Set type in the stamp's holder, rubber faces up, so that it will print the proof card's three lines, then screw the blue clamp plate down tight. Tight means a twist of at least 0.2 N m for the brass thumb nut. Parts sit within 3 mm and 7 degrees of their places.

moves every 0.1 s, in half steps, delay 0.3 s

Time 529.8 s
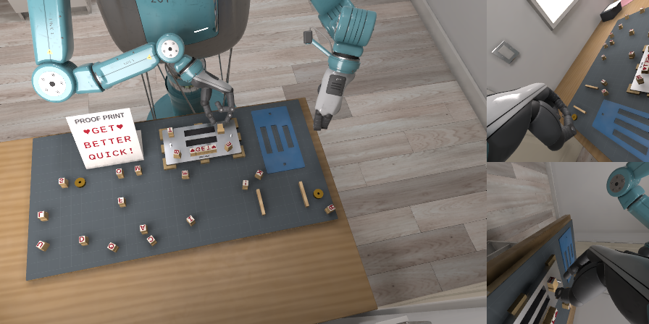C564 R494701379512574434598500517012t515528624i515565625m506544574e396672384 L552672361500600500521500598000t517458606i519446607m507456568e573667439

R500512500
R500512500
R500510502
R500508500
hold
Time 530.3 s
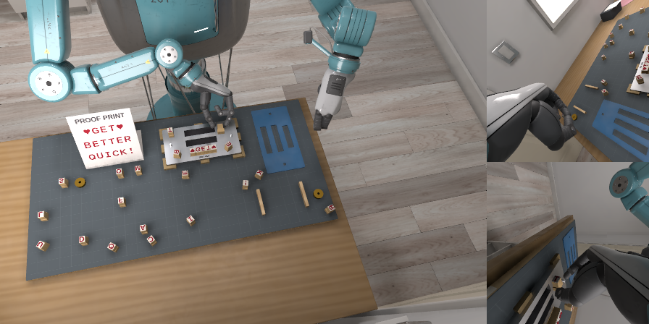C564 R494704378513574434598500519012t515528624i515565625m506544574e395672384 L552672361500600500521500598000t517458606i519446607m507456568e573667439

hold
hold
Rt500504500i501495500
hold
Rt500504500i500495500
Rt500504500i500497500
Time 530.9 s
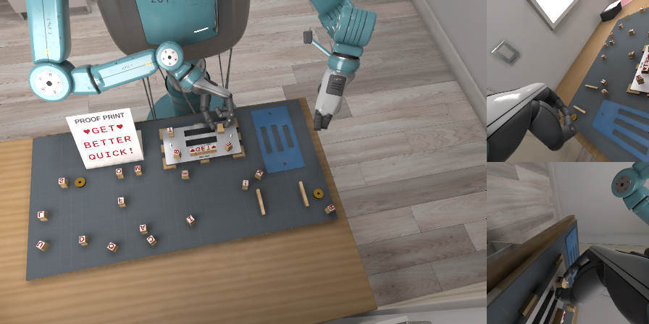C564 R494706378513574434598500519012t515528624i515565625m506544574e395672385 L552672361500600500521500598000t517458606i519446607m507456568e573667439

hold
Rt500499500
Rt500503499i501494498m500500499
Rt501509497i502489496m500500497
Rt501513496i502487495
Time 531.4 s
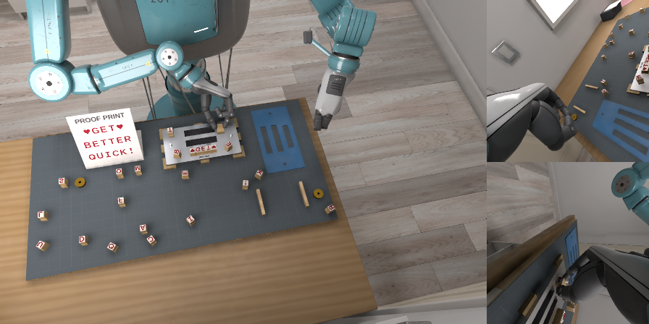C564 R494706378513574434598500519005t515532624i516560626m506544574e395672385 L552672361500600500521500598000t517458606i519446607m507456568e573667439

Ri502489496m500500497
Rm500500497
Rm500500497
R500498500m500500497
R500494500m500500497
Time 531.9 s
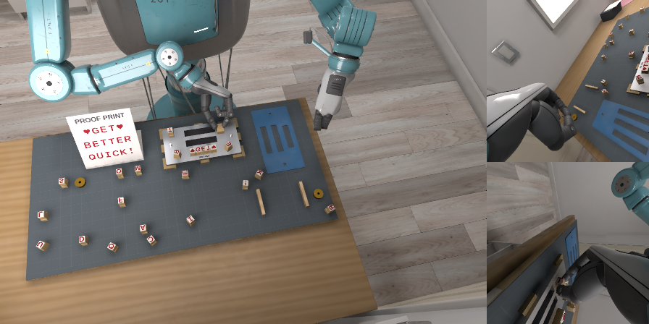C564 R494706378513574434598500519003t515533624i516558625m506544571e395672385 L552672361500600500521500598000t517458606i519446607m507456568e573667439

R500488500
R500482500m500500497
R500476500
R500472500m500500497
R500472500
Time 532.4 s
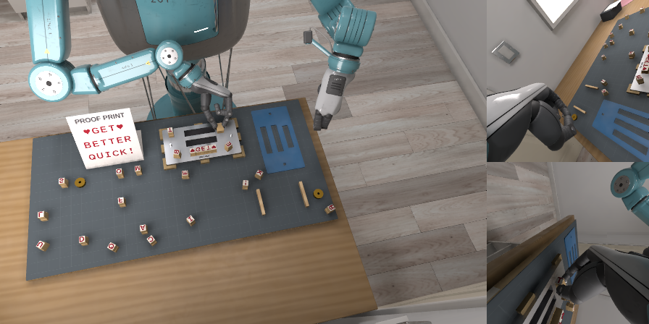C564 R494705378513574434598500519003t515533624i517558625m507544567e395672384 L552672361500600500521500598000t517458606i519446607m507456568e573667439

R500476500502500500500
R502480500510502501500t502512497m500501499
R503484496524504503500
R505486495539506508500
R505490491555508510500e516470472
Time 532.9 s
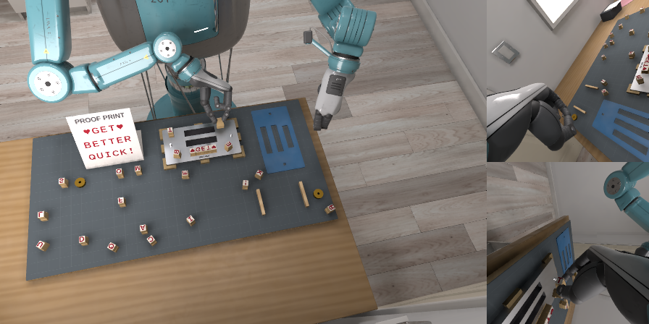C564 R494698378513575435598500520003t515533624i517558625m507544564e396670382 L552672361500600500521500598000t517458606i519446607m507456568e573667439

R506494489563510509500e514470474
R506496489566512507500
R505498491568512508500
R505500491568510506500
R506500489566510503500
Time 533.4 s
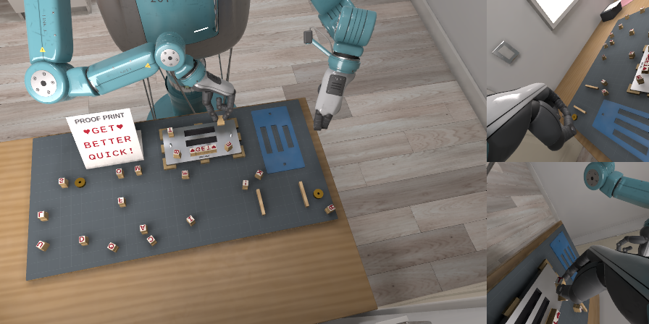C564 R494696377505594467599500514003t516533624i517558625m507545563e399665377 L552672361500600500521500598000t517458606i519446607m507456568e573667439

R505500491566510503500
R503502490568510502500
R503504490567510500500
R503510492563510499500
R503516494555508500500
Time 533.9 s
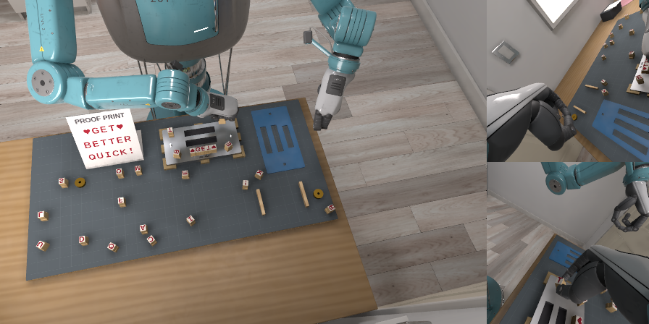C564 R495696377499596526600500504003t516533624i517558625m507545563e403663375 L552672361500600500521500598000t517458606i519446607m507456568e573667439

R503524496540506500500
R500532498520504499500
R500532500508502499500
R500524500
R500516502
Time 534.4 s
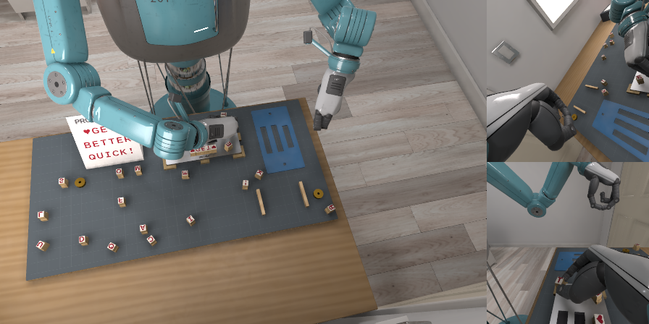C564 R496698377503570571600500496003t516533624i517558625m507545563e410666378 L552672361500600500521500598000t517458606i519446607m507456568e573667439

R502508502t503512496i501490497
hold
hold
hold
R502504502499500504500
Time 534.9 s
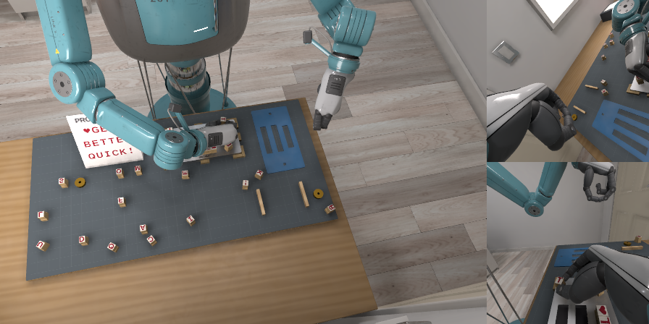C564 R496703376504568573600499495004t516533624i517558625m507545563e411667379 L552672361500600500521500598000t517458606i519446607m507456568e573667439

R504508503497500508500
R504510503497500510500t500510497i501488496
R504508503
R502506502
R500506502
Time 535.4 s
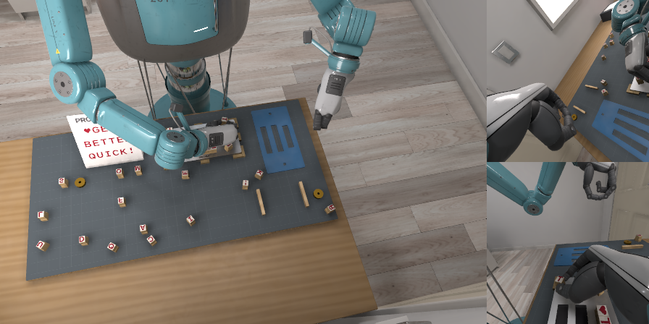C564 R496704377503568573600502495003t517534624i516559625m507545563e412667379 L552672361500600500521500598000t517458606i519446607m507456568e573667439

R500506502
hold
R502504502
R502506502
hold
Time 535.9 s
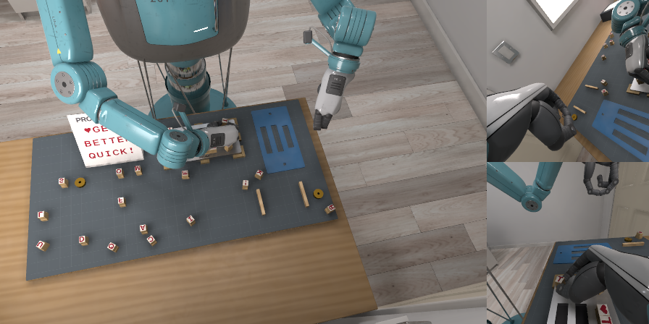C564 R497705377501569572600504495003t517534624i516559625m507545563e412667379 L552672361500600500521500598000t517458606i519446607m507456568e573667439

hold
R500500500
hold
hold
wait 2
Rt499511497i502488496
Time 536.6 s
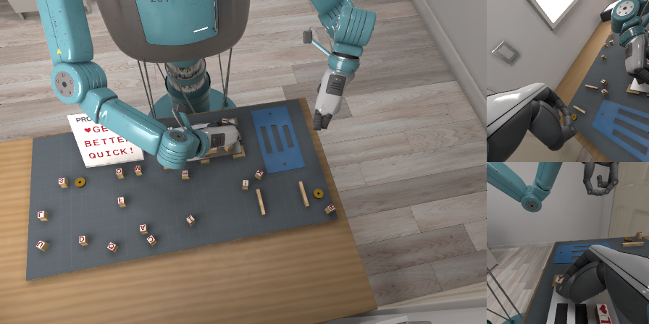C564 R497705376501569573600504495003t517534624i516559625m507545563e412667379 L552672361500600500521500598000t517458606i519446607m507456568e573667439

R501502504t499505498i501494498
Rt501500500i499500500
Rt501499500i500501500
Rt501499500i500502500
Rt500498500i500502500
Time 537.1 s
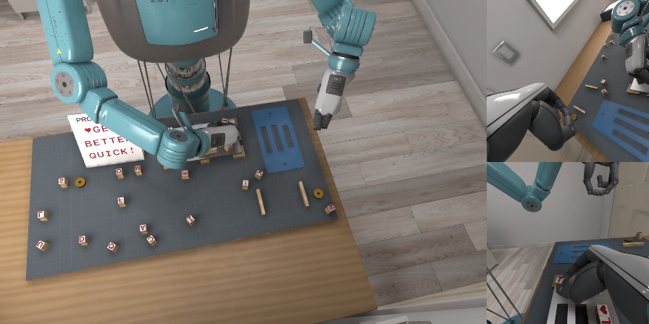C564 R497705377501569572600504495004t516533624i516559625m507545563e412667379 L552672361500600500521500598000t517458606i519446607m507456568e573667439

Rt500497500i500503500
hold
Rt499499500i499503500m500501503
Rt499499500m500500505
Rm500499504
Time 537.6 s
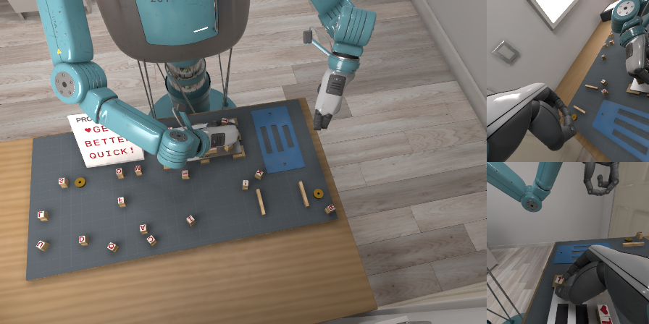C564 R497705377501569572600504495009t517530624i516562626m507545563e412667379 L552672361500600500521500598000t517458606i519446607m507456568e573667439

Ri500501500m500498507
Rm500500504
Rm499501504
Rm499500502
Rm500499503
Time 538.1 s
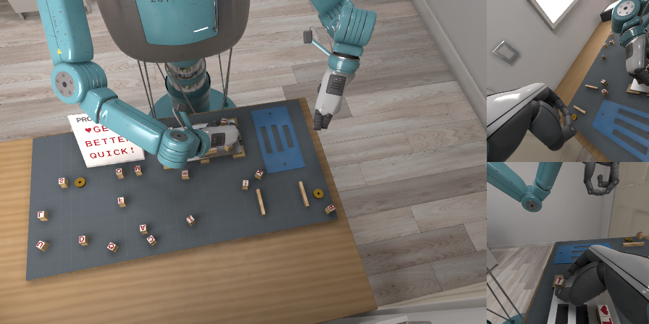C564 R497705377501569573600504495011t516529624i515565626m507543570e412667379 L552672361500600500521500598000t517458606i519446607m507456568e573667439

Ri500499500m500500502
R500494500m500500502
R500486500
R498476500t499500500
R496472497498500500500
R489478492490500501500
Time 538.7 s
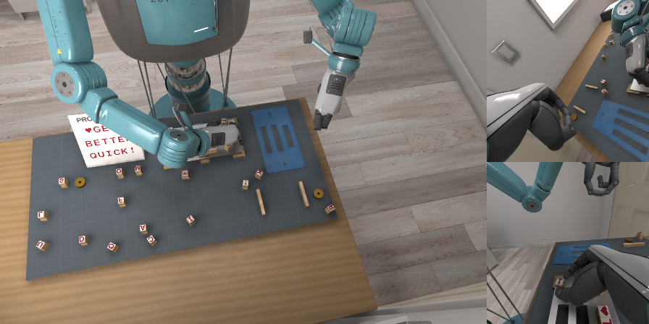C564 R497704377501569573600504495011t516529624i515565626m506544574e412667379 L552672361500600500521500598000t517458606i519446607m507456568e573667439

R476490484482500501500
R454496471465500501500
R433494458450500499500
R422494452441500500500
R420494450439502501500
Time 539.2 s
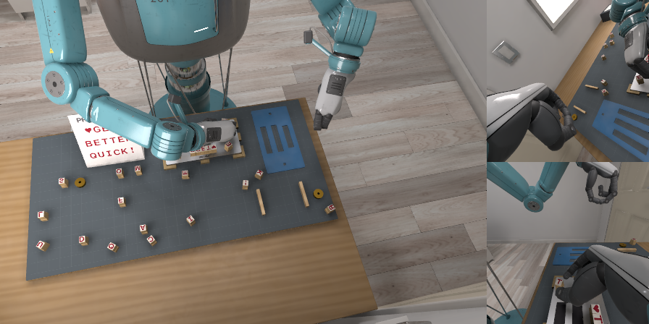C564 R493699374501576565600504494011t515529624i515565626m506544574e408666377 L552672361500600500521500598000t517458606i519446607m507456568e573667439

R422496450441502502500
R426498455445500502500
R442498467457500502500
R465498479472500500500
R485500490486500500500
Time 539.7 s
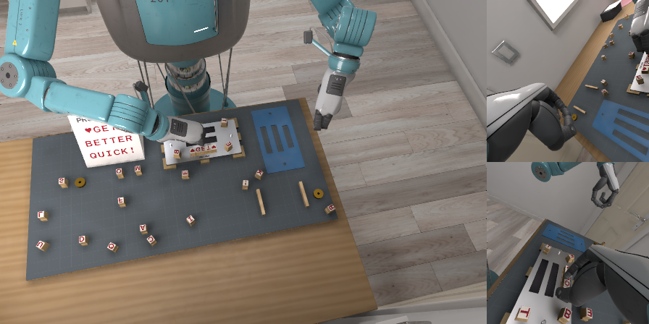C564 R473699360501598518600501492011t515529624i515565626m506544574e385662377 L552672361500600500521500598000t517458606i519446607m507456568e573667439

R495502495
hold
hold
hold
R499502496500502500500
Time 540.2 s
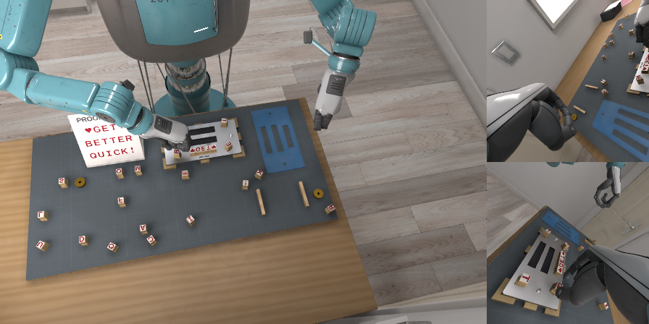C564 R466699355500600499600500492011t515529624i515565626m506544574e376660380 L552672361500600500521500598000t517458606i519446607m507456568e573667439

R497504490500504500500
R497508492
R499510496
R500516500
R500520500
R500516500
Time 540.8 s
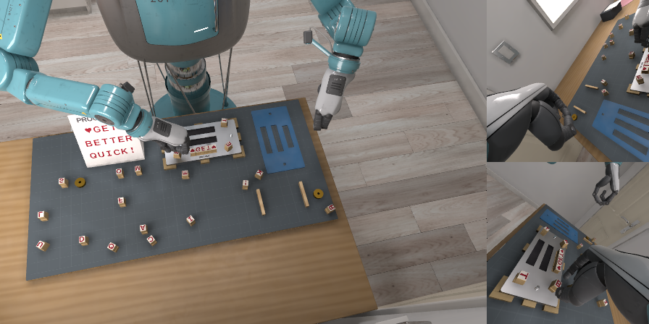C564 R466699353500600500599500490011t515529624i515565626m506544574e376660380 L552672361500600500521500598000t517458606i519446607m507456568e573667439

R500510500
hold
hold
hold
Rt500504501i500494500
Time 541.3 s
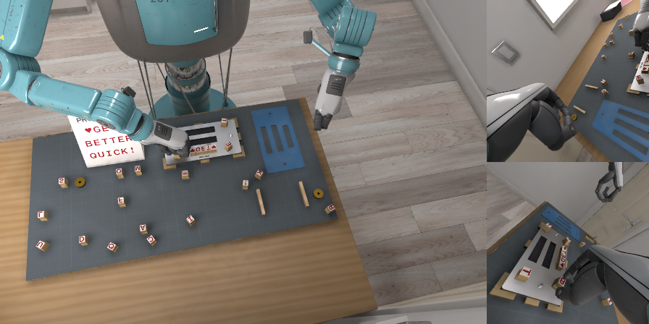C564 R466703353500600500599500490011t515529624i515565626m506544574e376661381 L552672361500600500521500598000t517458606i519446607m507456568e573667439

hold
Rt500505500i501494500
Rt500503499i501496499
R500498500t500507498i501492498m500500498
R500492500t501511497i502488496m500500497
R500482500m500500497
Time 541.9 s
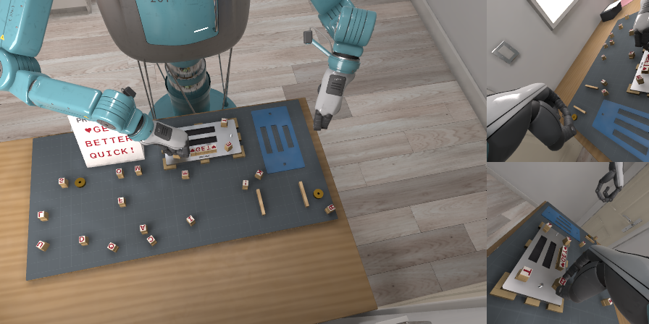C564 R466703353500600500599500490005t515532625i515560626m506544574e376661381 L552672361500600500521500598000t517458606i519446607m507456568e573667439

R500474500500498500500i501490497m500500497
R502472502500488502500t501509497i501492497m500500497
R505478507502474502500t501508498i501493498m500500497
R508488511501454504500t501506498i501494498m500500497
R510494514499436504500m500500497
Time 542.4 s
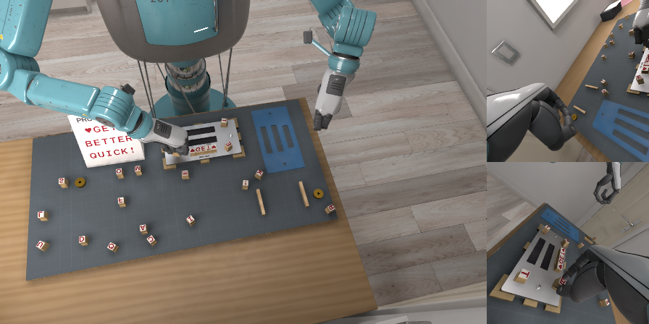C564 R466700353500600500600500490003t515533625i516558626m506544571e376660380 L552672361500600500521500598000t517458606i519446607m507456568e573667439

R512498516499426506500m500500497
R514500518499422506500
R514500518497420506500t501509498i501492498m500500498
R514500518495420503500t501510497i501491497m500501498
R512500518495420503500m500501498
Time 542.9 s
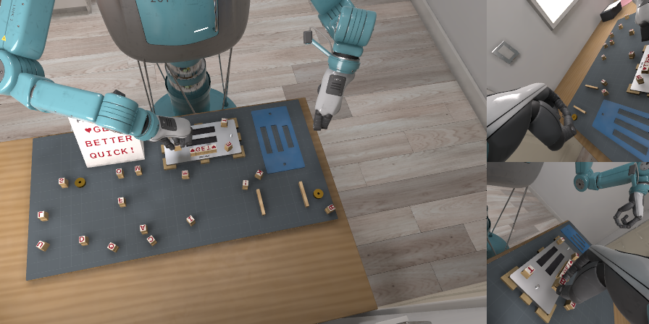C564 R468697356497600499594503534004t515533624i516558626m506544567e383656374 L552672361500600500521500598000t517458606i519446607m507456568e573667439

R512500518495420505500t501508498i501492497
R512500518495420503500
R512498518493420503500
R512502518494424501500t501509498e553468485
R510506516494432501500t501510497i501491497m500500499e545460484
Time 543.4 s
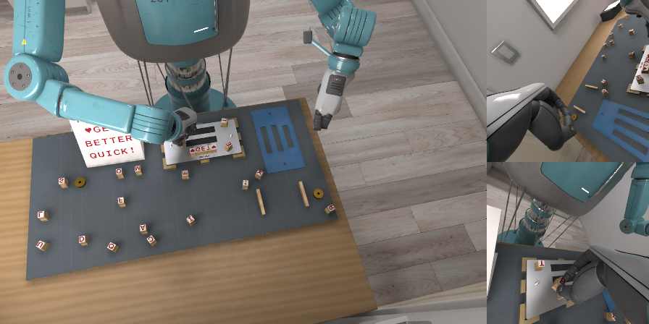C564 R471697361497600492547508588004t515533624i516558626m506545564e400652368 L552672361500600500521500598000t517458606i519446607m507456568e573667439

R506512511496448499500e532466488
R505520507498468500500e521482495
R502522502500484500500e512494500
R500516500
R500508500
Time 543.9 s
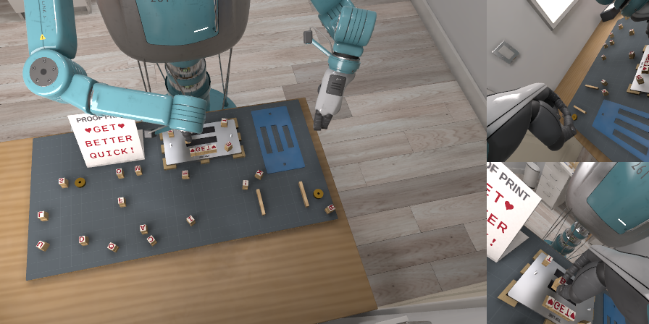C564 R474698365503599487485513598004t515533624i516558625m506545563e413644364 L552672361500600500521500598000t517458606i519446607m507456568e573667439

hold
hold
hold
hold
hold
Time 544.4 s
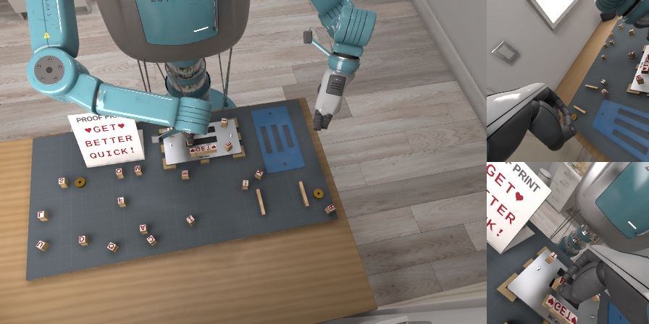C564 R474702365504599487478513597004t515533624i516558625m506545563e414644364 L552672361500600500521500598000t517458606i519446607m507456568e573667439

R500504500
R500508500502502502500
R500510502
R500508502
R500506502502500500500
R497504504
R498502502506500501500
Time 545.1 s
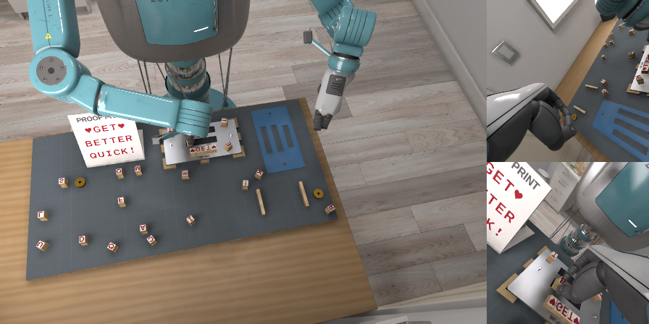C564 R474703366502599488479512597004t515533624i516558625m506545563e415644365 L552672361500600500521500598000t517458606i519446607m507456568e573667439

R500504498512500502500
R501506494516500502500
R499506494516500504500
R499506496512500504500
R499506496506500501500
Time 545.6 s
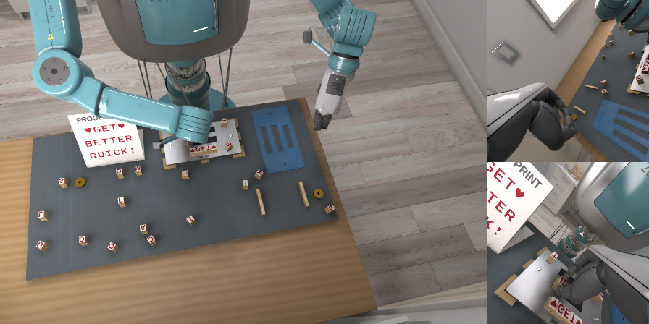C564 R474705366501600494479506598004t515533624i516558625m506545563e416645365 L552672361500600500521500598000t517458606i519446607m507456568e573667439

R498506498502500500500
hold
hold
hold
Rt501506498i501494498
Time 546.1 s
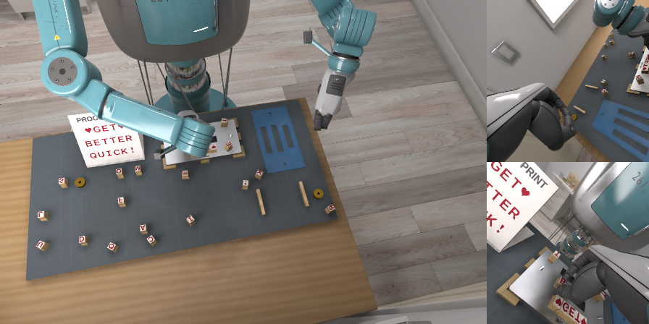C564 R474706365500600502479498598004t515533624i516558625m506545563e419646366 L552672361500600500521500598000t517458606i519446607m507456568e573667439

Rt500501500i500499500
Rt500499500i500501500
Rt500499500i500502500
Rt500498500i500502500
Rt500498500i499503500
Rt500496500i499503500
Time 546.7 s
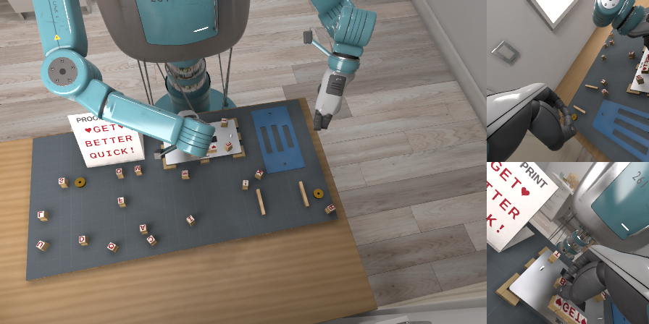C564 R474706365500600501479498598006t515532624i516559626m506545563e419646366 L552672361500600500521500598000t517458606i519446607m507456568e573667439

Rt500496500
Rt501495500
hold
hold
hold
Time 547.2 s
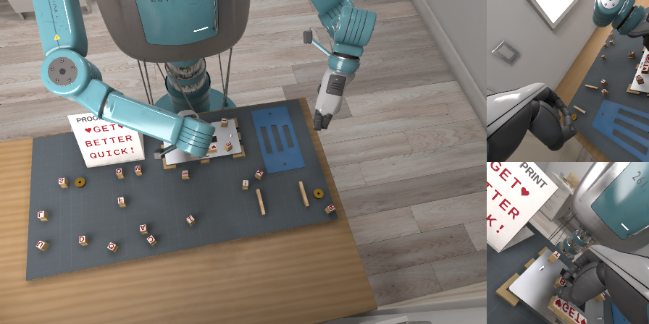C564 R474706365500600501479499598009t515530624i515563626m506545563e419646366 L552672361500600500521500598000t517458606i519446607m507456568e573667439

R500496498t500496501
R500490498t500495501
R500482498
R500478500
R502478500502502500500t500498500
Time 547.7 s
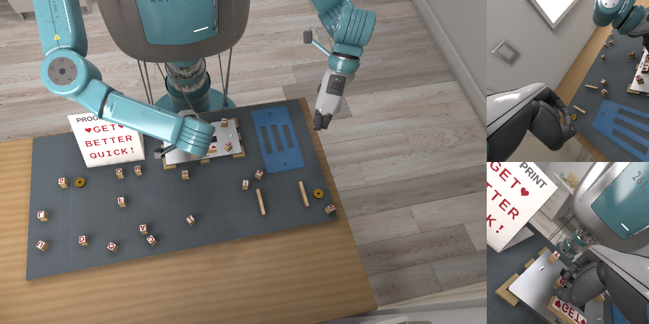C564 R474706365500600501479499598011t515529624i515563626m506545563e419646366 L552672361500600500521500598000t517458606i519446607m507456568e573667439

R506482499502508500500t500503500i500501500m500499504
R521486497500522500500t500504500m500500505
R535490495498540500500m500499508
R549494495498556500500
R557496494498566500500m500501503e498504500
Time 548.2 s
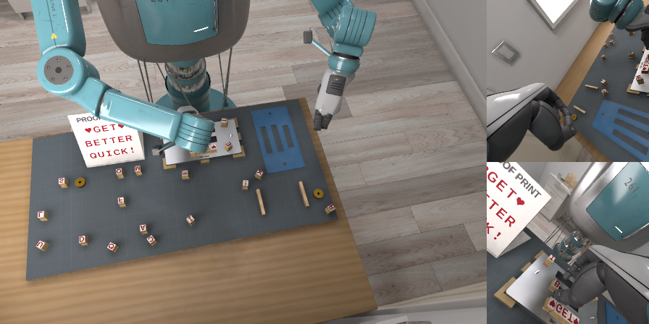C564 R474701365500600502481498598014t515525624i515564626m506545564e419644365 L552672361500600500521500598000t517458606i519446607m507456568e573667439

R562498493498570498500m500500502e494504499
R562498491498570498500m500500502
R560498492498570498500m500499503
R555498494498564500500
R541500494500550500500
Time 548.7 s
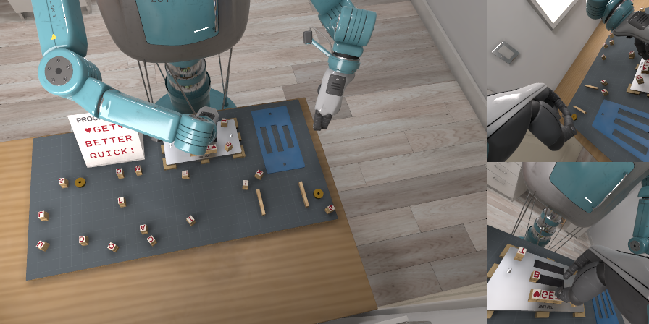C564 R487699363500600501531500595011t515528625i515565626m507544571e419645366 L552672361500600500521500598000t517458606i519446607m507456568e573667439

R529500496500532498500
R514500498498516498500
hold
hold
hold
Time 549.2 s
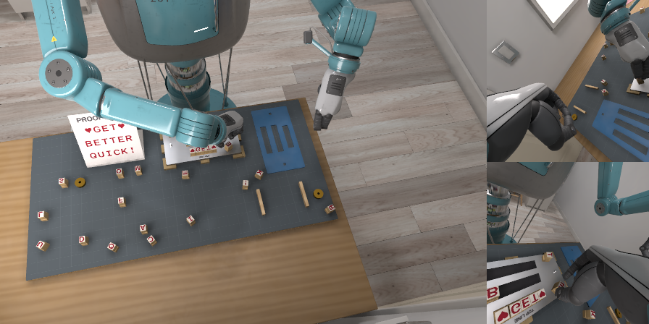C564 R499699362500600501572500569011t515528625i515565626m507543574e418647367 L552672361500600500521500598000t517458606i519446607m507456568e573667439

hold
R502502498500498500500
R507504495500496500500
R507506495
R502510498
R500516502
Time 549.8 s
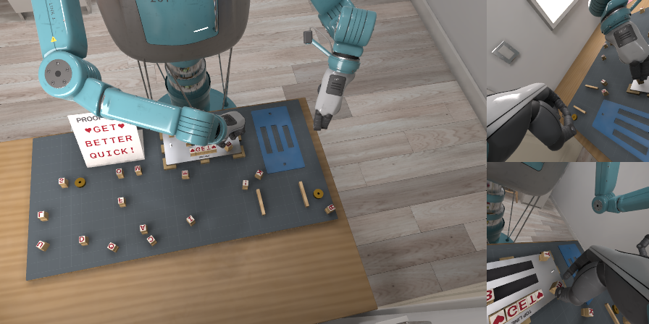C564 R500699361500600500574500568011t515528625i515565626m507543574e418648367 L552672361500600500521500598000t517458606i519446607m507456568e573667439

R500520502
R500516500
R500510498
hold
R500502500
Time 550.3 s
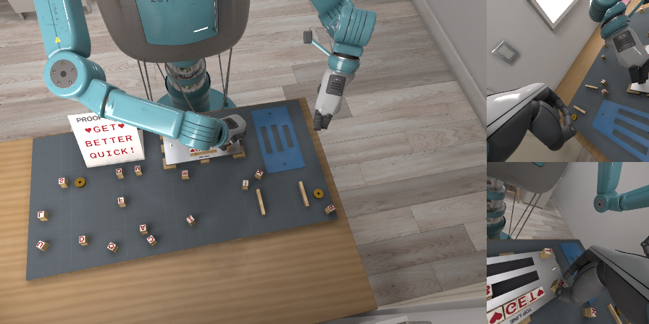C564 R501702361500600500573500569011t515528625i515565626m507543574e420649368 L552672361500600500521500598000t517458606i519446607m507456568e573667439

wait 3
Rt500505500i501494500
hold
Rt500505500
Rt500503499i500496499
R500496500t500507498i501492497m500500498
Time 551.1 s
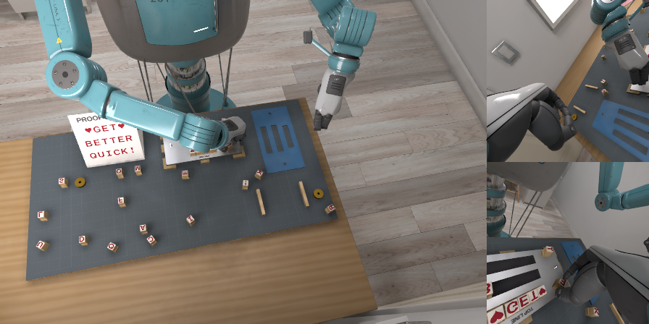C564 R501703361500600500573500569009t515529625i515564626m507543574e420649368 L552672361500600500521500598000t517458606i519446607m507456568e573667439

R500492500t501511496i502488495m500500497
R500484500t501512496i502488496m500500497
R500474500t501513496i502488496m500500497
R496472501502510500500m500500497
R490478503502526498500m500500497e459496490
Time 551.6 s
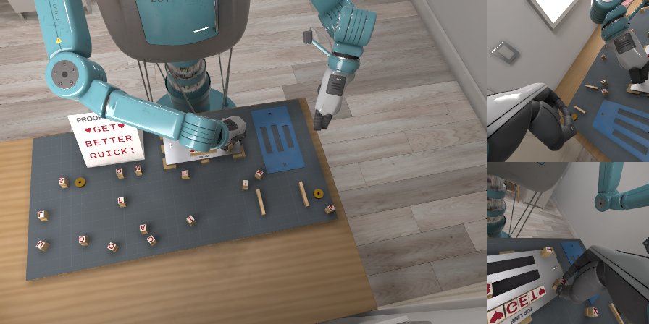C564 R501703361500600500573500569003t515533624i516558625m507544572e420649368 L552672361500600500521500598000t517458606i519446607m507456568e573667439

R481488503503546496500m500500497
R473496504503562496500m500500497
R469500506503572496500
R469500506501576494500m500500497
R469500508501578494500
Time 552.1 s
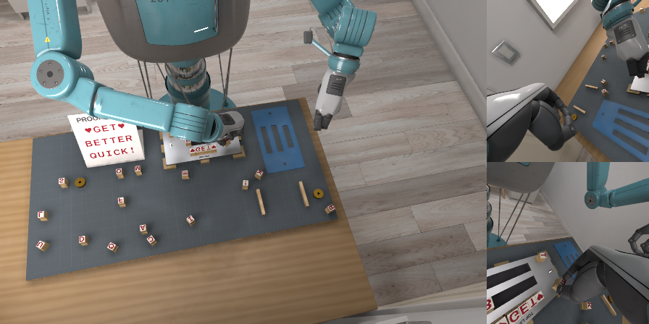C564 R499697361501600500584499554003t515533624i516558625m507544568e412648366 L552672361500600500521500598000t517458606i519446607m507456568e573667439

R471500508501578494500
R471500508501576494500m500501498
R471500508499576494500
R469500506497578495500
R471500506497580495500
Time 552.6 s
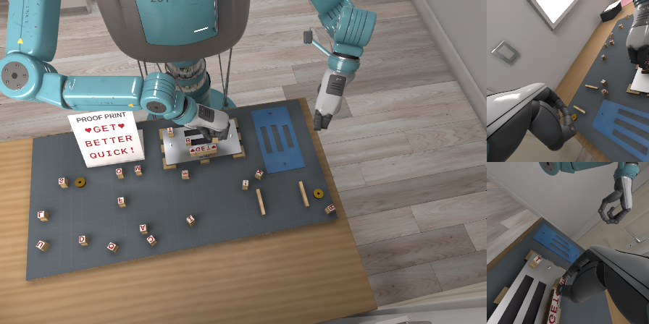C564 R491697363505600499599495489003t515533624i516558625m507544564e392653369 L552672361500600500521500598000t517458606i519446607m507456568e573667439

R473500506497578495500
R471500506494578497500
R473504506494574499500
R475508506496568499500
R481514505496552501500
